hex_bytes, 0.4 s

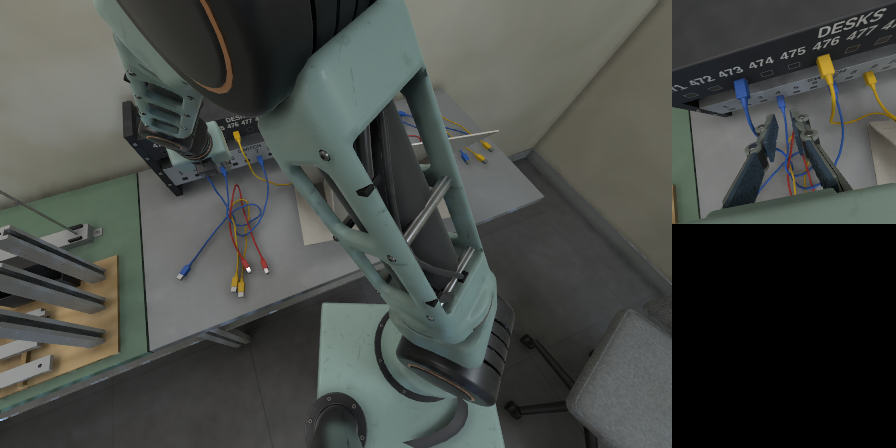R -285 511 445, -18 87 46, 93 0 37, 22. Base. Camera 1405, 0 87 49, 100 0 0

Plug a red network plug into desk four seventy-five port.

7828C24709157E9625D71800800800
